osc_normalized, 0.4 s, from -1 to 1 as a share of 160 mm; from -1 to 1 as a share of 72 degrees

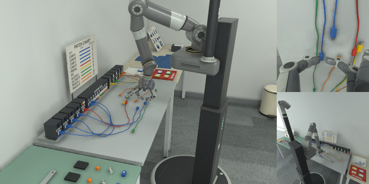R 377 53 42, 14 -7 -99, 95 29 11, 13, tips 0 -19 157, 30 124 158, 0 17 159, -30 124 158. Base. Camera -402 1521 820, 45 -80 -40, -87 -50 1

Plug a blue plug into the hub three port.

[0.001, 0.014, -0.159, 0.000, 0.000, 0.000, 0.84, 0.000, -0.007, 0.010, 0.000, 0.030, -0.026, 0.000, 0.018, 0.011, 0.000, 0.029, -0.027, 0.000, 0.000, 0.000]
